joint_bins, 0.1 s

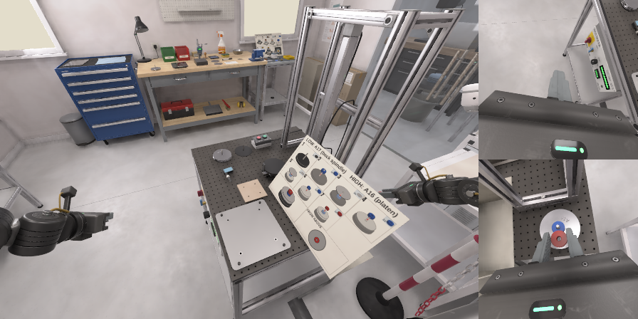R joints 88 87 -123 80 -17 16 -101, 482 -675 894, 63 15 -77, 23 -97 0, 30. L joints 35 53 -32 119 -69 -42 -74, 557 329 943, 65 -16 -74, -24 -97 0, 0. Torso joints 773. Base. Camera 133 -18 1478, 74 -16 -65, -21 -98 0

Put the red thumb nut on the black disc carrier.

128 128 128 128 128 128 128 43 128 128 128 128 128 128 128 0 128 128 128 128
